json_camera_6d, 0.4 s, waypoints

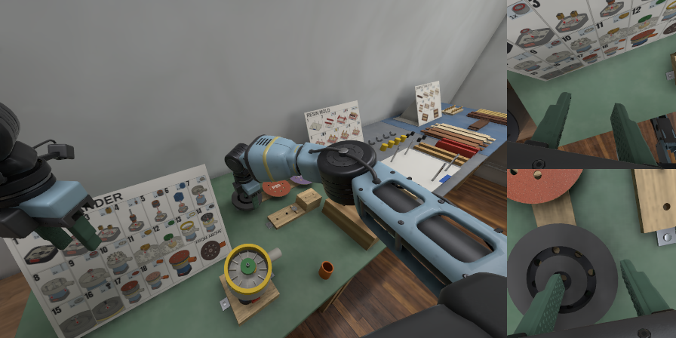R -10 117 692, 16 73 66, 53 51 -68, 62. L -306 126 311, 0 81 59, 100 3 -4, 44. Base. Head -16 36. Camera 565, 0 -80 -59
{"right": {"position": [-0.010, 0.117, 0.692], "rotation": [0.835, -0.460, 0.302, 0.526, 0.505, -0.684], "gripper": 0.062}, "left": {"position": [-0.306, 0.126, 0.311], "rotation": [0.050, -0.586, 0.809, 0.999, 0.029, -0.041], "gripper": 0.044}, "base": [0.000, 0.000, 0.000], "head": [-0.280, 0.637]}

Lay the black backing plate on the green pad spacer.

{"right": {"position": [-0.008, 0.120, 0.693], "rotation": [0.835, -0.460, 0.302, 0.526, 0.506, -0.684], "gripper": 0.062}, "left": {"position": [-0.306, 0.126, 0.311], "rotation": [0.050, -0.587, 0.808, 0.999, 0.029, -0.040], "gripper": 0.044}, "base": [0.000, 0.000, 0.000], "head": [-0.279, 0.637]}
